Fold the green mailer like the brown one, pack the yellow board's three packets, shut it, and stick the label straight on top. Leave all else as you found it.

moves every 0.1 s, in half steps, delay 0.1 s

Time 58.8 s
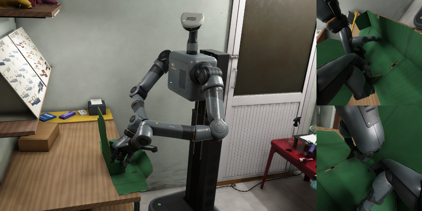C520 R459703581498600497417497444068t516486621i528596626m506544575r487541567e473644686 L461695555459585468547489412000t518471609i524456606m506455563r486457556e575648565

R492532506506512498500 L488508495500510498500
R492532506506514498500 L486510495500508498500
R492530506504514498500t506505501 L488510497500508498500
L490510499
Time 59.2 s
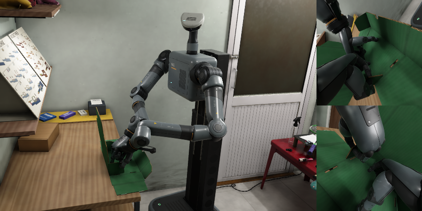C520 R458702581498600497414497448067t515487621i528597626m506544575r487541567e474644685 L459695554457585470542489410000t518471608i524456605m506455563r486457556e573647564

Rt507504501
L496510500500502498500
Rt507504502
Rt507504501
R496530506t507504501 L498510498
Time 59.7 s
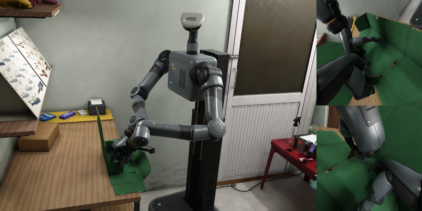C520 R458702581499600497414497450066t516487621i528597626m506544575r487541567e474644685 L459695555457586471540490409000t518471609i524456605m506455563r486457556e572646564

Rt507504501
L496510498
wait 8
Rt503503501
Rt502503501
hold
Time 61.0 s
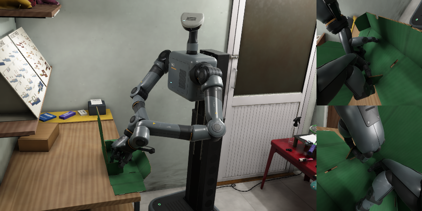C520 R458702581499600497413498450065t520488621i528596626m506544575r487541567e474644685 L459695555457586471540490409000t518471609i524456605m506455563r486457556e571646564

Rt501503501
hold
R498528506t500503500
R496494506 L498510498
R496452506t499508503i499494502e484488503
R496410500t498513502i500494500e474478500 L500510500t504488495i499515483
R498394500502500502500t498515497i500495495 L504508500
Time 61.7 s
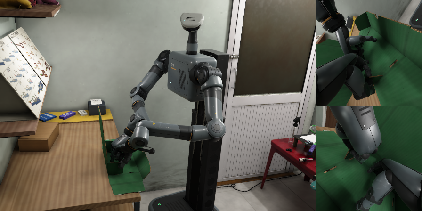C520 R458699581499600499413499451059t519492622i528591627m506544575r487541567e473644685 L458696554457586472539490409000t518471608i524456605m506455563r486457556e572646564

R501404510t499511495i500498496 L504508500
R503420524500498504500t499509489i500497491
R503446552496496506500t500510486i500493486 L502508500
R507474581493494510500t500508494i500493495e479510583
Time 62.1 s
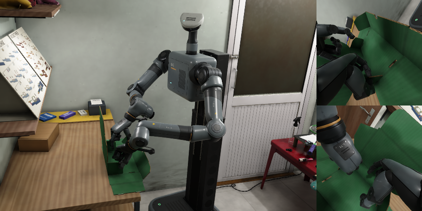C520 R458678584497600499413497451041t518508619i527586622m506544575r487541567e468640687 L458696555457586472539490409000t518471608i524456605m506455563r486457556e572646564

R510494599493492512500t500510499i499490498m500500498r500500498e482512603
R512500605493492512500t500501497i500499496m500499500r500499500e491508612
R512504605495492512500t500501499i500498498m500499500
R510506605495490512500t500506498i499494498m500500498r500500498
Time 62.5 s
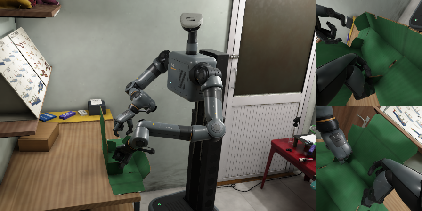C520 R459674603490599493416487447025t517518612i526576615m506544574r487541566e465642708 L459696555457586472539489409000t518471608i524456605m506455563r486457556e572646564

R510516603493490512500t500498498i500500497m500501500r500500501
R510524601493492510500t500501499i500498498r500501500e517478619
R508536597494494508500t500494499i501507499m500500502r500500502e523470614
R505546592494494508500t500499499i500501499e532466606
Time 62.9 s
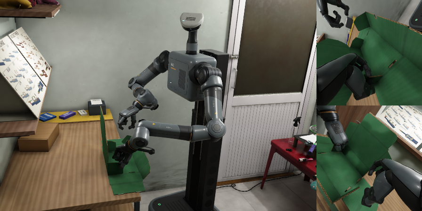C520 R461676625482597487421477442024t517518609i526574610m506544574r487540566e467640734 L459696555457586472539489409000t518471608i524456605m506455563r486457556e572646564

R503560580495494510500t500498499i500502498e537470590
R502570566493494510500e536476568
R499584554494494508500e533486548
R498592542494494508500e528500528
